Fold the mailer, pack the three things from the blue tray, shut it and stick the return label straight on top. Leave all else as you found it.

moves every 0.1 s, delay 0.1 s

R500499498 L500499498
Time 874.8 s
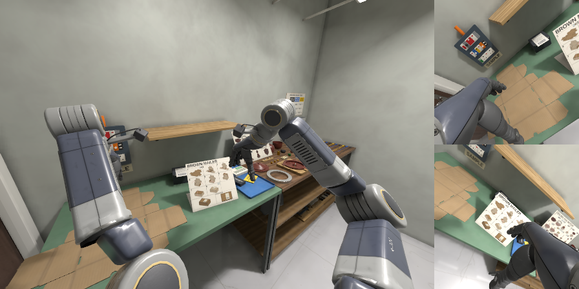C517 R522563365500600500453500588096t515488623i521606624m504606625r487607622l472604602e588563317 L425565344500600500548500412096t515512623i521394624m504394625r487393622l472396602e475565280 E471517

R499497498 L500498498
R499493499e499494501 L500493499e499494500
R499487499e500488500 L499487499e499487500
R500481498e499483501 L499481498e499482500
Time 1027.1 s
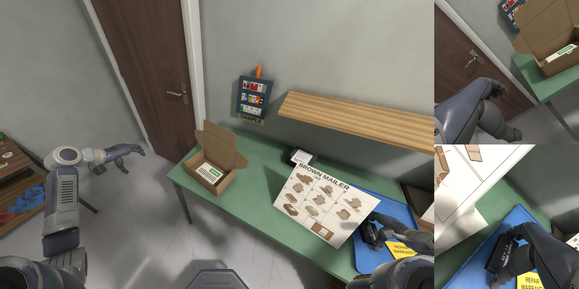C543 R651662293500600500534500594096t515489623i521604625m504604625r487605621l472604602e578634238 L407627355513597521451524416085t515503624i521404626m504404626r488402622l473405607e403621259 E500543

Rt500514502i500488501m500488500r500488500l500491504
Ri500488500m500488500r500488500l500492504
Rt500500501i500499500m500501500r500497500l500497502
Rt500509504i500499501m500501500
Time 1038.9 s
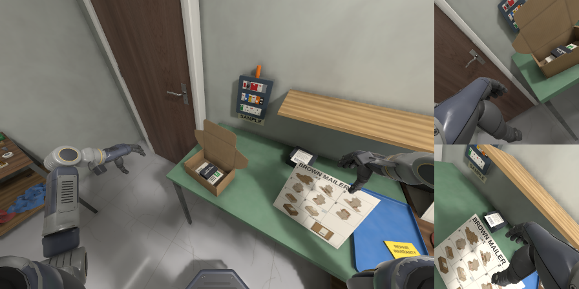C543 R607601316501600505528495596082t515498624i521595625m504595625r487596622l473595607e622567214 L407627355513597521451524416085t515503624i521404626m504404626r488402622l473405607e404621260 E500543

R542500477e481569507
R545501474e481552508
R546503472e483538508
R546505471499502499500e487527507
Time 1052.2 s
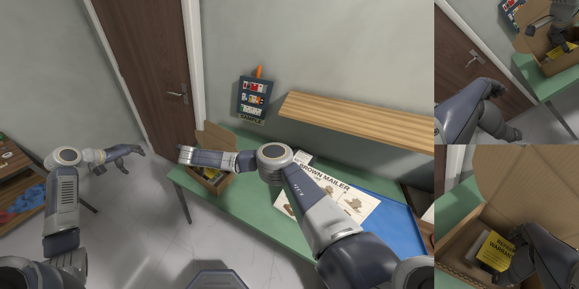C543 R489653365501600501565499576056t515498624i515594625m506544572r490540563l478540555e540579311 L407628354513597521451524416085t515503624i521404626m504404626r488402622l473405607e404622259 E500543

R501467497m500500501
R501474498m500500501l500500502e505496502
Rr500500501e503515498
Rl501500502e501524496
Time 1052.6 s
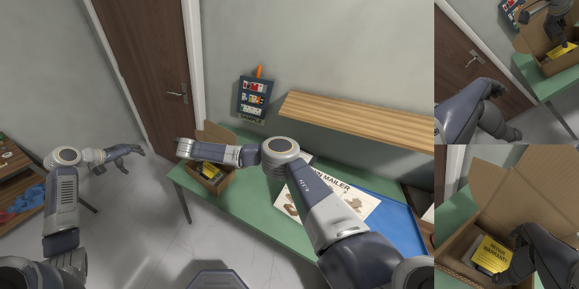C543 R489643364501600501565498576056t515498624i515594625m506544574r490540565l478540558e542574313 L407627354513597521451525416085t515503624i521404626m504404626r488402622l473405607e404621259 E500543

R501500499e501525494
Re500525493
Re498522493
R501499498500500500500t500498500i500503500e497521492
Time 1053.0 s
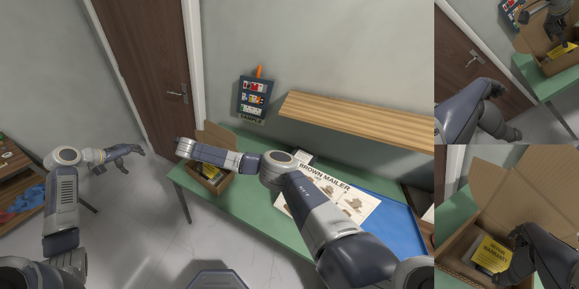C543 R489643364501600501565499576056t515498624i515594625m506544574r490540566l479539559e543585310 L407627354513597521451524416085t515503624i521404626m504404626r488402622l473405607e404621259 E500543

R501485493500499500500e501509497
R501468486500498499500e506496502
R502467483501493497500
R503477483502486496500
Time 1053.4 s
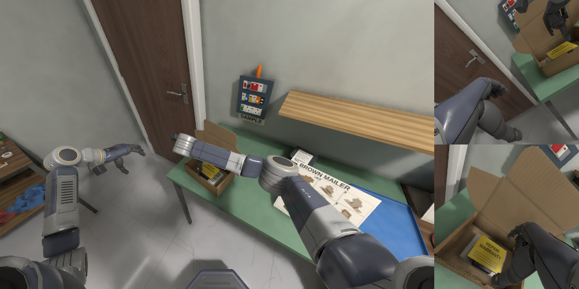C543 R489634361502600501562498578059t515496624i515597625m506544574r490540566l479540559e544589309 L407628354513597521451524416085t515503624i521404626m504404626r488402622l473405607e404622259 E500543

R504484483502483495500
R505487483502483494500 L502499499500500501500
R505487483502482494500 L507499497502503503500
R505487483502482494500e517491503 L513498494504507506500
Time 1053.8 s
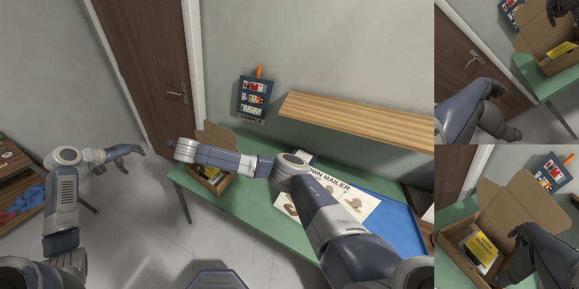C543 R491628354509599506541491591059t515496624i515597625m506544574r490540566l479540559e551587310 L408627354512597521450524417085t515503624i521404626m504404626r488402622l473405607e404622259 E500543

R505487483502483494500 L517498493505508507500
R505486483502483494500 L518498493505509507500
R506487484501483494500 L518498493505509507500
R507488485501483494500 L518498493505509507500
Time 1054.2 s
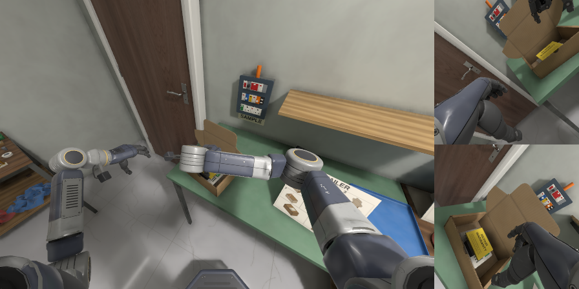C543 R493622348515598512517486597059t515496624i515597625m506544574r490540566l479540559e558584311 L413627352506596526439524424085t515503624i521404626m504404626r488402622l473405607e406624257 E500543

R509490486502483494500 L518498493505509507500
R512491487502482494500 L518498492505509507500
R516492489502482494500e528490496 L517497492506509507500
R519493490502483495500e532489494 L517498493506509507500
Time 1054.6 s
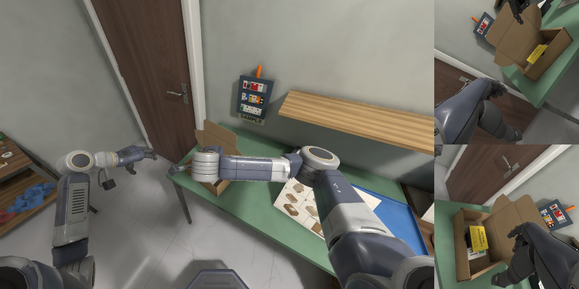C543 R497617342521596520486483597059t515496624i515597625m506544574r490540566l479540559e567581310 L421626349499594535426523437085t515503624i521404626m504404626r488402622l473405607e409626255 E500543

R522495492501483495500e536492490 L517498493505509508500
R525496494501483494500e540491487 L518498493505509508500
R527497495502483494500 L518498493505509507500
R528498495502483495500 L517499493505509507500
